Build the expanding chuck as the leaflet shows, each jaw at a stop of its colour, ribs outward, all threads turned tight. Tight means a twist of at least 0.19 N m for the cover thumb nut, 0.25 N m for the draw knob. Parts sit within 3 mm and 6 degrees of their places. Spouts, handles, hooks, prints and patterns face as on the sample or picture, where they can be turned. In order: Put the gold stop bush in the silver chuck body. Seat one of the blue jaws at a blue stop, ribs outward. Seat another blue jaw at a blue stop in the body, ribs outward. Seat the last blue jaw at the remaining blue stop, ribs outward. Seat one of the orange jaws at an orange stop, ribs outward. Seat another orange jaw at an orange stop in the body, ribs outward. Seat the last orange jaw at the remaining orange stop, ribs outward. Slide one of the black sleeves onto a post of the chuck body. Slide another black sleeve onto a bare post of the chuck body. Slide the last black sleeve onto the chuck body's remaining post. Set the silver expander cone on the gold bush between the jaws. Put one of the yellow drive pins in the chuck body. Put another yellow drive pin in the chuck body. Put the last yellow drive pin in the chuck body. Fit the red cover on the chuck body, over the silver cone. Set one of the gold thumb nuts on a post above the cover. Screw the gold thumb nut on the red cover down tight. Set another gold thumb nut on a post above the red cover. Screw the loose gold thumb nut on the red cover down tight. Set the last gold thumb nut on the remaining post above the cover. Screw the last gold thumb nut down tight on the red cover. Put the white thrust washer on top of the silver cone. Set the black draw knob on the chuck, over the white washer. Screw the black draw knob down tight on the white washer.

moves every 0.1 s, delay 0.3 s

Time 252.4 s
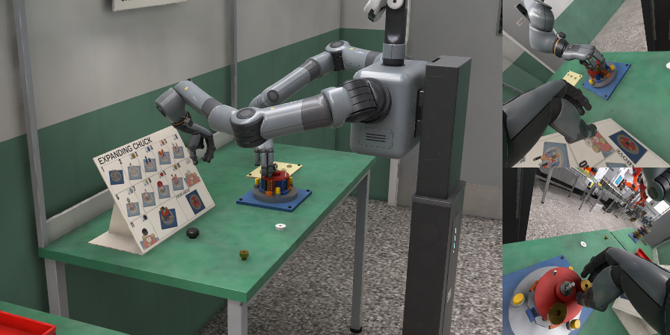C518 R513675791500600500504500400029t517524623i526569625m506570625r487540566e578590855 L461660772500600500426500433029t517476624i526431625m506431625r487460566e500613693

R499500500500468500500e479511484
R499500500500466500500
R500499500500467500500e481505482
R500499500500472500500
R500500501500479500500
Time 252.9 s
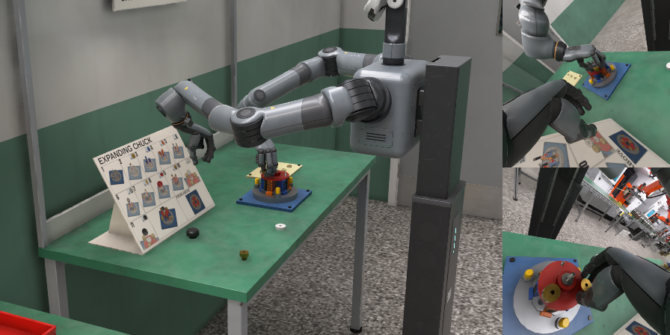C518 R513675791500600500553500415028t517525623i526569625m506569625r487540566e569595848 L461660772500600500426500433029t517476624i526431625m506431625r487460566e500613693

R500500501500486500500t500502500i500496500m500497500
R501500500500493500500t500504500i499494500m500495500
Ri499494499m500495500
R500500500t500504500i499493499m500495500
Rt500499500i499494500m500495500
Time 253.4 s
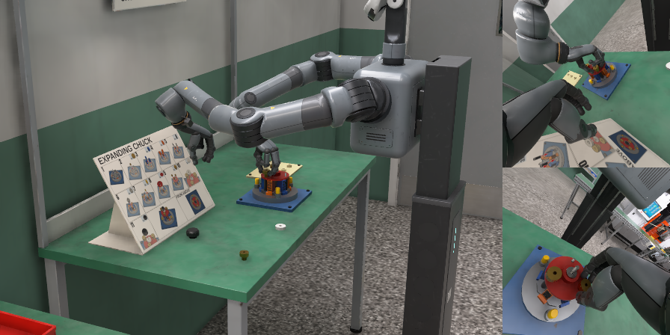C518 R513675791500600499579500439024t517526623i525566625m506566625r487540566e564597842 L461660772500600500426500433029t517476624i526431625m506431625r487460566e500613693

Rt501500500i500499500m500499500
Rt501511497i500496498m500496498r500500499
Rt502523493i499492496m500492495r500500497
R500500500500503500500t503529490i499487495m500488494
R501500500500516500500m500488494r500500497e508494510
